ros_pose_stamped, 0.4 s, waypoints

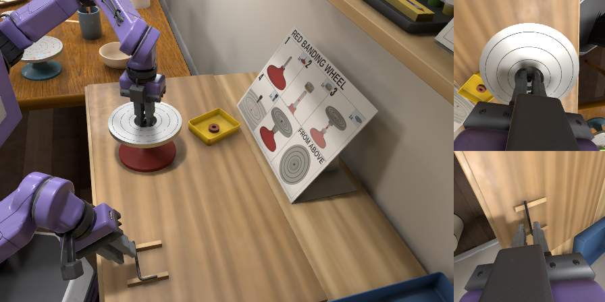R 513 -253 886, 47 18 -87, 81 30 50, 17. L 486 90 946, 0 0 -100, -99 13 0, 13. Camera 678 -677 1551, 2 75 -67, 100 5 8
right_pose: {position: {x: 0.5127, y: -0.2533, z: 0.8857}, orientation: {x: 0.551, y: 0.794, z: 0.213, w: 0.146}}
right_gripper: {position: 0.0174}
left_pose: {position: {x: 0.4863, y: 0.0904, z: 0.9459}, orientation: {x: -0.661, y: 0.751, z: 0.000, w: 0.000}}
left_gripper: {position: 0.0134}

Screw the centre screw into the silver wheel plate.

right_pose: {position: {x: 0.5128, y: -0.2534, z: 0.8860}, orientation: {x: 0.551, y: 0.793, z: 0.213, w: 0.146}}
left_pose: {position: {x: 0.4872, y: 0.0910, z: 0.9472}, orientation: {x: -0.959, y: 0.282, z: -0.003, w: 0.000}}
